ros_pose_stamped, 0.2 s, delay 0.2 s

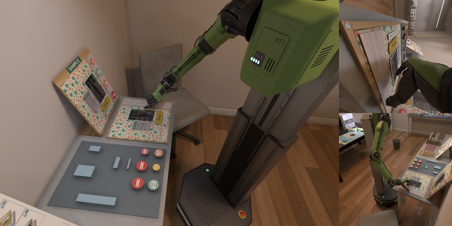R 260 -519 27, 68 -43 -59, 56 82 4, 47, tips 14 4 125, 15 89 126, 7 43 70, -10 40 62. Base. Camera 596 262 761, -39 -61 -69, -86 51 4
pose: {position: {x: 0.2600, y: -0.5194, z: 0.0267}, orientation: {x: 0.273, y: 0.849, z: -0.115, w: 0.437}}
gripper: {position: 0.0469}
thumb: {thumb_x: 0.0142, thumb_y: 0.0044, thumb_z: 0.1246}
index: {index_x: 0.0153, index_y: 0.0892, index_z: 0.1258}
middle: {middle_x: 0.0066, middle_y: 0.0433, middle_z: 0.0698}
ring: {ring_x: -0.0097, ring_y: 0.0405, ring_z: 0.0619}
base: {forward: 0.0000, left: 0.0000, turn_left: 0.000}

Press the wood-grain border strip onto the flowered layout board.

pose: {position: {x: 0.2776, y: -0.4985, z: 0.0180}, orientation: {x: 0.316, y: 0.829, z: -0.079, w: 0.454}}
gripper: {position: 0.0485}
thumb: {thumb_x: 0.0152, thumb_y: 0.0032, thumb_z: 0.1246}
index: {index_x: 0.0153, index_y: 0.0902, index_z: 0.1258}
middle: {middle_x: 0.0066, middle_y: 0.0434, middle_z: 0.0732}
ring: {ring_x: -0.0097, ring_y: 0.0404, ring_z: 0.0659}
